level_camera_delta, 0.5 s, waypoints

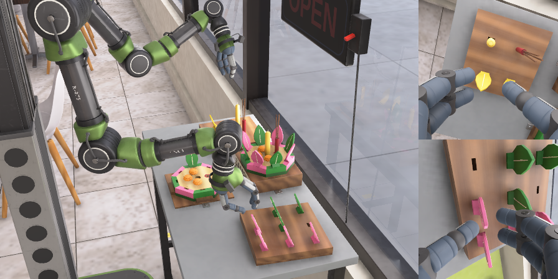R 76 864 1116, 49 87 8, 85 -50 15, 18, tips 0 -18 145, 12 17 146, -12 17 146. L 47 722 1760, 9 99 7, 44 2 -90, 28, tips 0 23 146, 12 -22 147, -12 -22 147. Base. Camera 986, -2 50 87, 100 4 0

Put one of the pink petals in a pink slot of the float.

R504505491499500502501t500501500i500501500m500499500 L499500500500500500501t500500500i500500499m500500499 B500500500
